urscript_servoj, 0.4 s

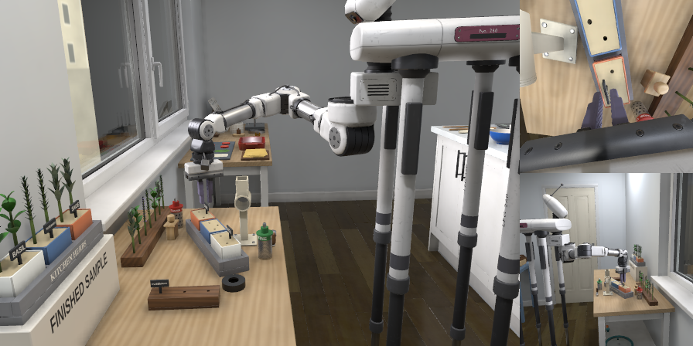R joints 60 103 -96 115 99 -79 111, 686 -26 124, 0 0 -100, 84 54 0, 14. Torso joints 670. Base. Camera 319 1207 539, 15 -96 -25, -99 -15 -3
servoj([1.0555, 1.8016, -1.6739, 2.0097, 1.7338, -1.3809, 1.9289])
rq_move(223)
set_torso([0.670])
set_base([0.000, 0.000, 0.0000])

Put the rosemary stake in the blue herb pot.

servoj([0.9564, 1.8132, -1.6249, 1.9984, 1.7760, -1.4238, 1.6743])
rq_move(135)
set_torso([0.668])
